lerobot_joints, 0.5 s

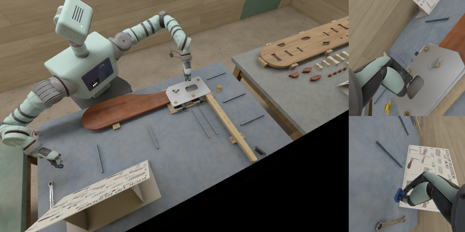R joints -28 52 60 143 103 -94 5, 296 -461 96, 20 -37 -91, 88 47 0, 0, tips 13 30 104, 14 45 105, 6 38 53. L joints 57 93 -40 111 117 -63 13, 502 307 114, 0 0 -100, -78 62 0, 0, tips 17 -37 68, 14 -40 105, 5 -36 62. Torso joints 191. Base. Camera 863 -295 845, -32 41 -85, 81 58 -3
{"right_j1.pos": -28.2, "right_j2.pos": 51.9, "right_j3.pos": 59.9, "right_j4.pos": 142.7, "right_j5.pos": 102.7, "right_j6.pos": -94.1, "right_j7.pos": 5.0, "right_grip.pos": 0, "right_thumb_x.pos": 13.0, "right_thumb_y.pos": 30.4, "right_thumb_z.pos": 104.1, "right_index_x.pos": 14.4, "right_index_y.pos": 44.7, "right_index_z.pos": 105.3, "right_middle_x.pos": 5.6, "right_middle_y.pos": 38.3, "right_middle_z.pos": 52.7, "left_j1.pos": 57.3, "left_j2.pos": 92.9, "left_j3.pos": -40.3, "left_j4.pos": 111.3, "left_j5.pos": 117.0, "left_j6.pos": -62.8, "left_j7.pos": 12.7, "left_grip.pos": 0, "left_thumb_x.pos": 17.5, "left_thumb_y.pos": -37.0, "left_thumb_z.pos": 67.6, "left_index_x.pos": 14.4, "left_index_y.pos": -40.4, "left_index_z.pos": 104.7, "left_middle_x.pos": 5.0, "left_middle_y.pos": -36.4, "left_middle_z.pos": 62.4, "t1.pos": 190.9, "forward.pos": 0.0, "left.pos": 0.0, "turn_left.pos": 0.0}

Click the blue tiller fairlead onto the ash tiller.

{"right_j1.pos": -28.2, "right_j2.pos": 51.9, "right_j3.pos": 60.0, "right_j4.pos": 142.8, "right_j5.pos": 102.7, "right_j6.pos": -94.1, "right_j7.pos": 5.0, "right_grip.pos": 0, "right_thumb_x.pos": 14.8, "right_thumb_y.pos": 41.5, "right_thumb_z.pos": 100.2, "right_index_x.pos": 15.8, "right_index_y.pos": 34.5, "right_index_z.pos": 101.2, "right_middle_x.pos": 5.7, "right_middle_y.pos": 38.3, "right_middle_z.pos": 52.6, "left_j1.pos": 57.2, "left_j2.pos": 93.0, "left_j3.pos": -40.2, "left_j4.pos": 111.4, "left_j5.pos": 117.0, "left_j6.pos": -62.7, "left_j7.pos": 12.6, "left_grip.pos": 1, "left_thumb_x.pos": 17.4, "left_thumb_y.pos": -37.1, "left_thumb_z.pos": 67.7, "left_index_x.pos": 14.1, "left_index_y.pos": -40.4, "left_index_z.pos": 105.0, "left_middle_x.pos": 4.9, "left_middle_y.pos": -36.2, "left_middle_z.pos": 63.0, "t1.pos": 190.9, "forward.pos": 49.4, "left.pos": 126.2, "turn_left.pos": -0.2}
